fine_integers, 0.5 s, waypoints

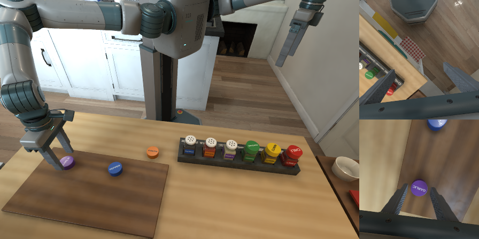R 184 -768 49, 0 0 -100, 64 -77 0, 60. L 586 -16 317, 0 0 -100, 0 100 0, 128. Base. Camera 704 -799 593, -45 58 -68, 75 65 5
18382,-76783,4853,-29542,-10674,-64,6011,58576,-1639,31705,4,-31386,-32,12800,0,0,0

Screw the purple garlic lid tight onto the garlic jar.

18437,-76808,2631,-29548,-10669,-69,6011,58639,-1684,31766,1,-31402,-17,12800,-49,11,4
